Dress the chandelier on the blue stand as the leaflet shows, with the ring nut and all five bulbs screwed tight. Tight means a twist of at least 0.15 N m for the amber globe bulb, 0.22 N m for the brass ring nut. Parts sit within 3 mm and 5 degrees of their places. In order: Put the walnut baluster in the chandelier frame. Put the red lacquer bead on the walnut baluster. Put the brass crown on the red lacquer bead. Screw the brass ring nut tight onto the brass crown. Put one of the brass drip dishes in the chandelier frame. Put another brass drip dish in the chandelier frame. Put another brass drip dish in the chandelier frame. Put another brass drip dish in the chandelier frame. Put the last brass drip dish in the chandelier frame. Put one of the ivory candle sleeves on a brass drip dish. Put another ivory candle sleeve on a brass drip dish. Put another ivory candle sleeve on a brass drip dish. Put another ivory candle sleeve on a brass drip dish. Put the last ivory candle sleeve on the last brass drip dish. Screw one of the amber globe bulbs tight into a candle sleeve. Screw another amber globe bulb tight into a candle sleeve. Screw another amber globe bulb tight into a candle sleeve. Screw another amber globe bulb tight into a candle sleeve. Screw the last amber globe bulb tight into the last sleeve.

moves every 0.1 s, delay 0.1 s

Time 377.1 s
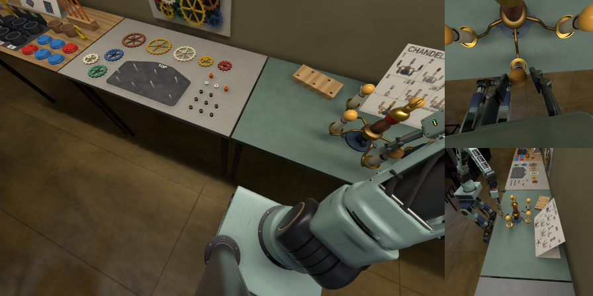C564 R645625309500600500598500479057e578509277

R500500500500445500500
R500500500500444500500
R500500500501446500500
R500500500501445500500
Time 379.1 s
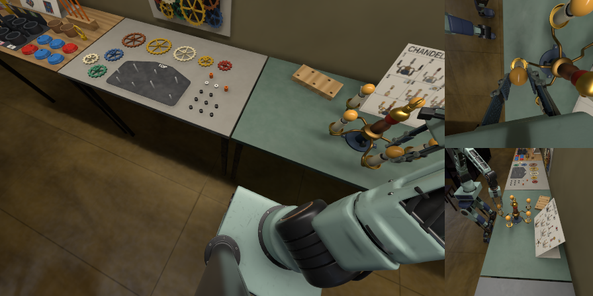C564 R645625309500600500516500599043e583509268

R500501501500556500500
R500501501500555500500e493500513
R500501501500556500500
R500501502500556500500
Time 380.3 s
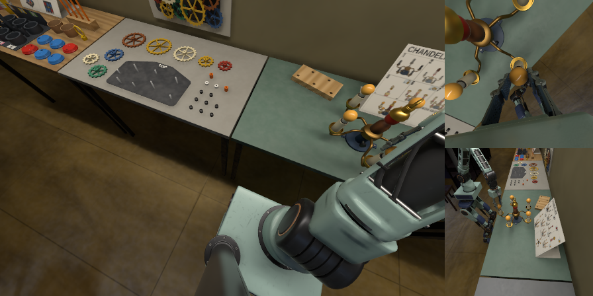C564 R644625309500600500545500411043e575510282

R503501501500556499500e492506516
R503501501500556500500
R503501500499555500500
R503501500499555499500
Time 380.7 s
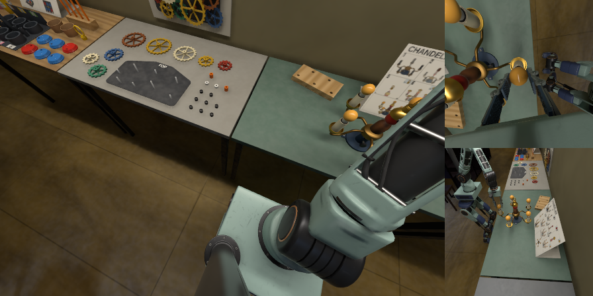C564 R644625310499600501463500407043e572512288

R502500500499555499500
R502500499499556500500
R502500499499555500500
R502500499499556500500e493512521
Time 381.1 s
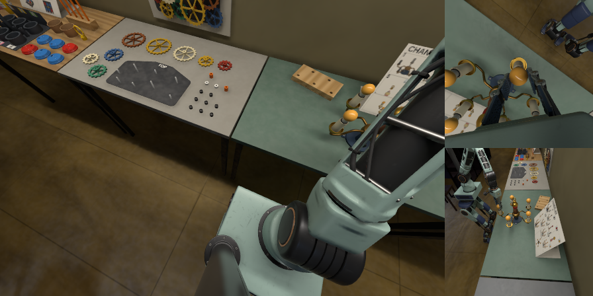C564 R644625310500600501407500464043e568514294

R501500499499556501500
R501500499499555501500
R500500499499555501500
R500500499500555501500
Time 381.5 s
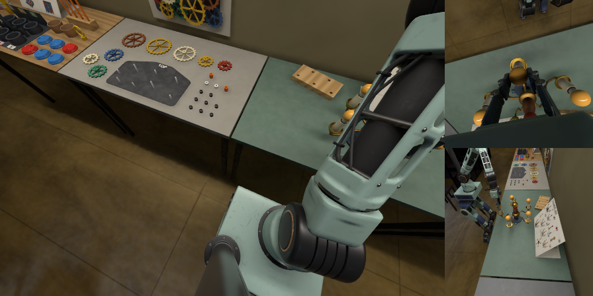C564 R645625310501600500407500536043e565519302

R500500499500555501500
R499500499500556501500e495519520
R499500500500552501500
R499500500500531501500
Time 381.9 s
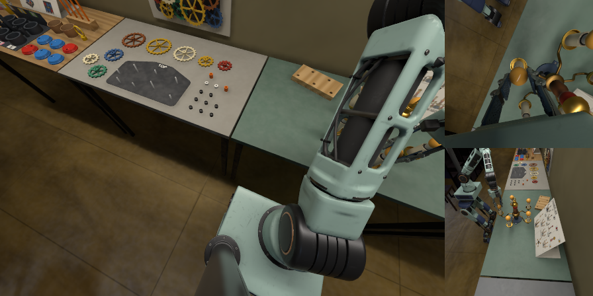C564 R645625309500600500465500594043e562526310

R499500500500511500500
R499500501500502500500
hold
R499500501500499501513
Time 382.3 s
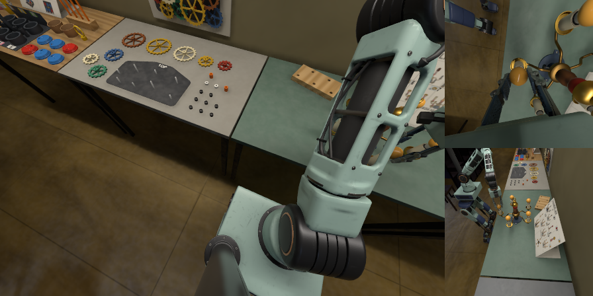C564 R645625309500600500493500600043e561529313

hold
hold
R500500499
R500500499500496500500
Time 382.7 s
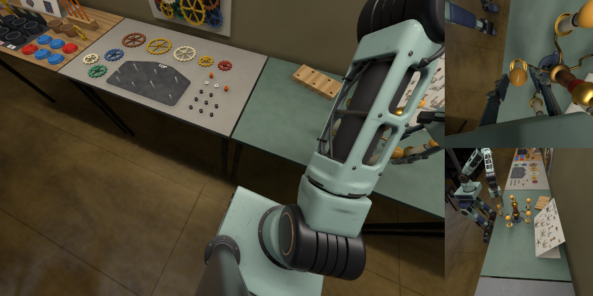C564 R644625310500600500492500600056e561529313

R500500500500477499500
R500500500500456499500
R500500500500446500500
R500500499500444500500
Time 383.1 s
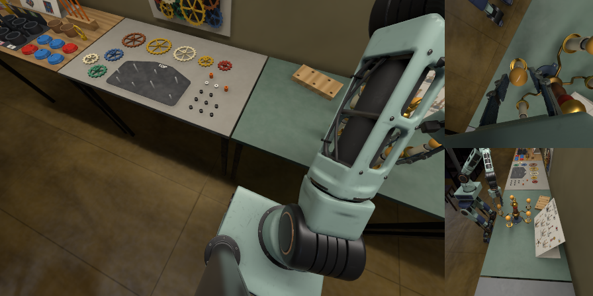C564 R644625310500600500450500587056e562526309

R500500500500444500500
R500500500500445500500
R500500500500446500500e507489485
R500499500501444500500
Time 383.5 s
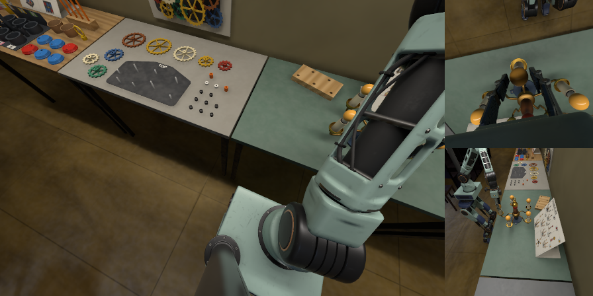C564 R645626310500600500402500522056e565519301

R500500500501444500500
R500500499500445500500
R500500500500445500500
R500499500500444500500
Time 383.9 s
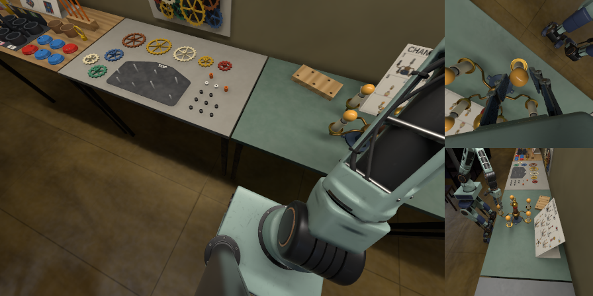C564 R645626309500600500419500441056e569515294

R501500500500445500500
R500500500500445500500
R500500500500445500500
R500499500501444500500
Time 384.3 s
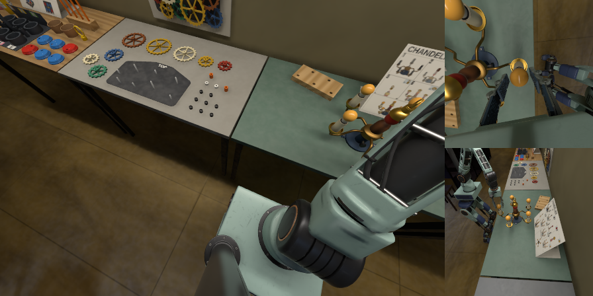C564 R645626309500600500489500401056e572512287

R500500500501444500500e506498489
R500500500500444500500
R500500500500445500500
R501500500500446500500
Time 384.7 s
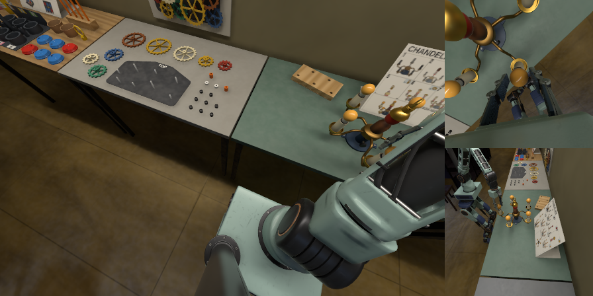C564 R645625310500600500567500426056e575510282

R500500500500445500500
R500500500500445500500
R500500500501445500500
R501500500501444500500
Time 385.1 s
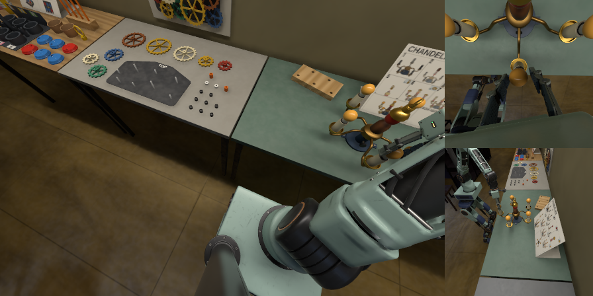C564 R645625309500600500600500500056e578509277

R500500500500445500500
R500500500500446500500
R500500500500445500500
R500500500500444500500
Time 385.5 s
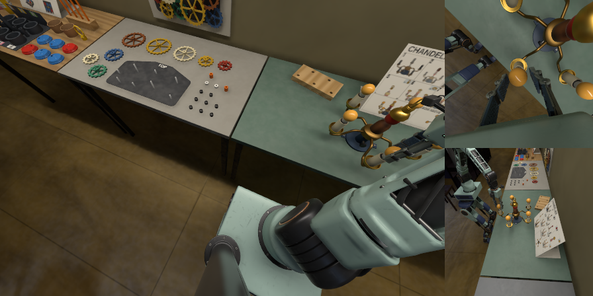C564 R645625309500600500567500574056e581509272

R500500500501445500500
R500500500501448500500
R500500499500468500500
R500500500500489500500
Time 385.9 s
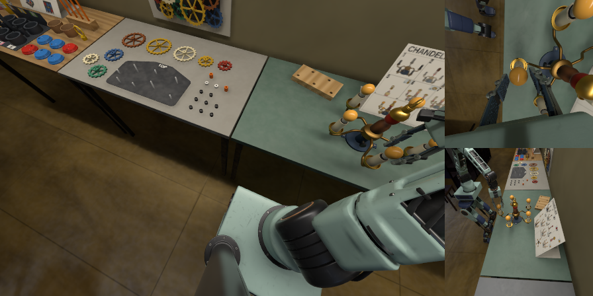C564 R645625310500600500496500600056e583509268

hold
R500500500500500500500
hold
R500500500500500500483
hold
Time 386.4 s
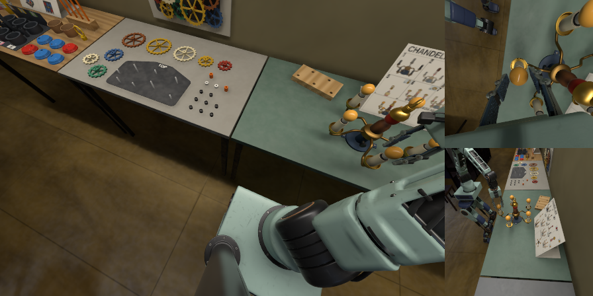C564 R645625309500600500492500600056e584509267

hold
hold
R500500500500504500500
R500500500500524500495
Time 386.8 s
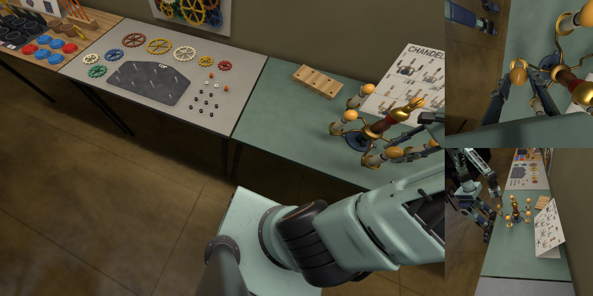C564 R645625309500600500492500600043e584509267

R500500500500544500500
R500501500500554500500e493500513
R500501501500555500500
R500501501499555500500
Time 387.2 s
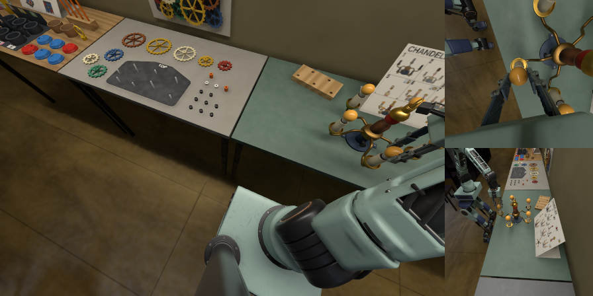C564 R645625309500600500546500589043e582509270

R500501502500556500500
R500501502500555500500
R501501502499555500500
R501501502500555501500
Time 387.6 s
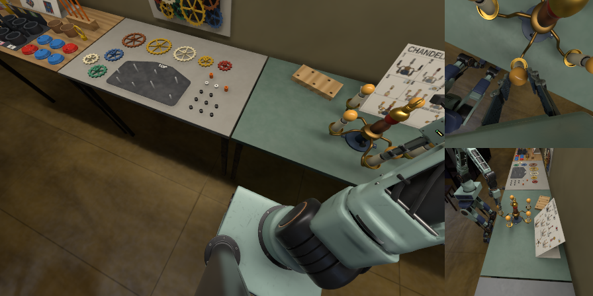C564 R645626309500600500597499525043e579509275

R501501502500555501500
R502501502500556500500
R502500502500555500500
R502500502500556500500
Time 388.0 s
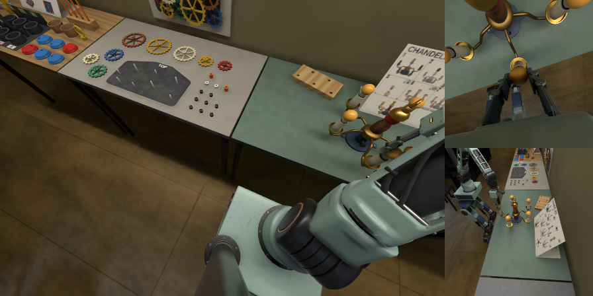C564 R645626309500600500589500454043e576509279

R503500502500555500500e494505516
R503500502500556500500
R503500501500555499500
R503501501500556499500
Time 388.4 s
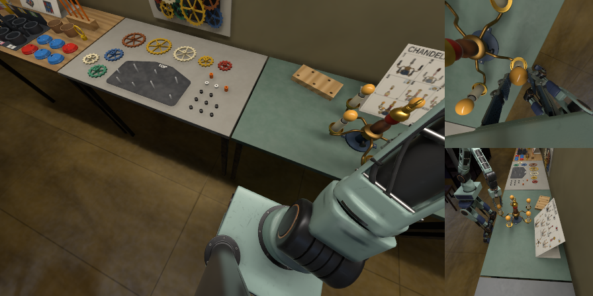C564 R644626309499600500516500401043e573511285

R503500500500555499500
R503500500499556500500
R503500499499556500500
R502500499499556500500
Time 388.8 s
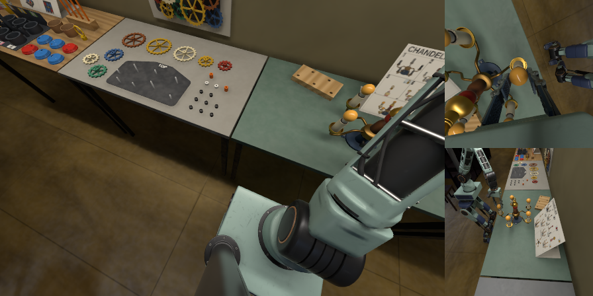C564 R644626310499600501437500422043e570513291

R502500499499555500500e492511520
R502500499499555500500
R501500499499556500500
R501500498499556501500
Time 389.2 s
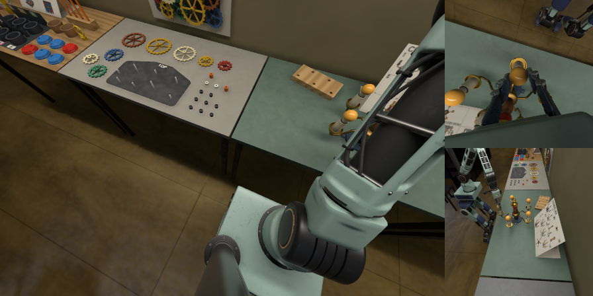C564 R644626310500600501400500494043e567517298

R500500499499556501500
R500500499499556501500
R500500499499556501500
R499500499500556501500
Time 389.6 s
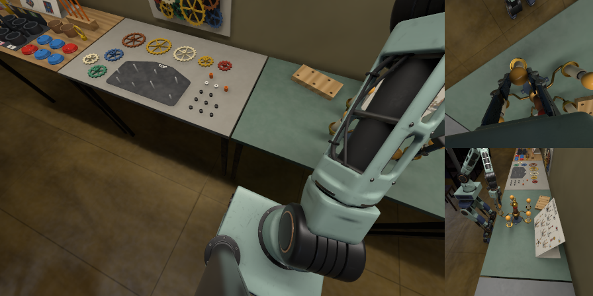C564 R645626310501600500429500571043e563523306

R499500500500551501500e495518518
R499500500500533500500
R500500501500513500500
R499500500500504500494
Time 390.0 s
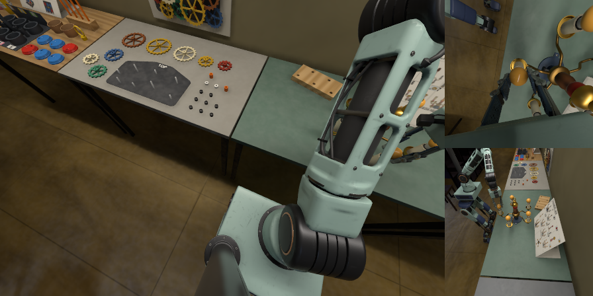C564 R645626309500600500489500599043e561529312

hold
hold
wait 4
R499500501500501501527
hold
